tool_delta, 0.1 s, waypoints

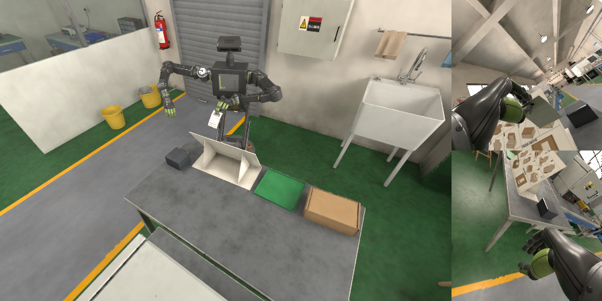R -444 915 1394, 0 100 -1, 41 -1 -91, 26, tips 15 26 124, 21 67 126, 4 67 125, -12 68 121, -27 70 109. L -81 801 1221, -49 46 -74, 25 89 39, 0, tips 16 -42 123, 24 -51 125, 7 -52 124, -10 -43 56, -22 -42 51. Base. Camera 1825, -2 69 73, 100 3 0

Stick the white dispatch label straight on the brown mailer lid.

R492497504500501500501t500500500i500500500m500500500l500500500 L507499506499500500500t503479490i496512494m498511493r500501500l501501501 B504506499
